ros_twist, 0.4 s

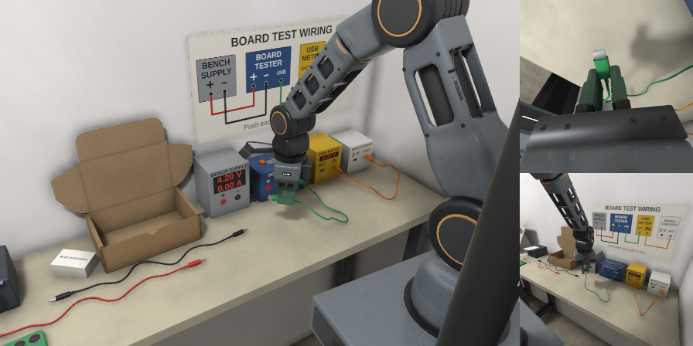R 453 95 98, 2 3 -100, 82 -57 0, 15. Base. Camera -222 485 623, 77 -37 -51, -43 -90 0

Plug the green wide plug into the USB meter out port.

twist: {linear: {x: 0.110, y: -0.246, z: -0.001}, angular: {x: -0.01, y: 0.01, z: -0.99}}
gripper: {position: 0.000}
cmd_vel: {linear: {x: 0.000, y: 0.000}, angular: {z: 0.000}}
